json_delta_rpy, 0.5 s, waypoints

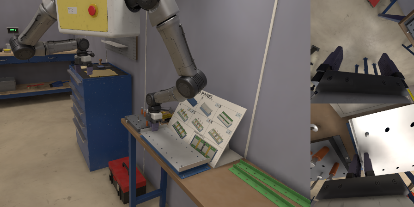R 269 -122 42, -2 -3 -100, -50 -86 3, 12. L 264 410 290, 0 0 -100, 0 -100 0, 94. Base. Camera -724 -710 625, 81 48 -35, 52 -85 3

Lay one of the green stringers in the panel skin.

{"right": {"position": {"x": 0.2, "y": 0.5, "z": 10.0}}, "left": {"position": {"x": 0.0, "y": 0.1, "z": 0.1}}}
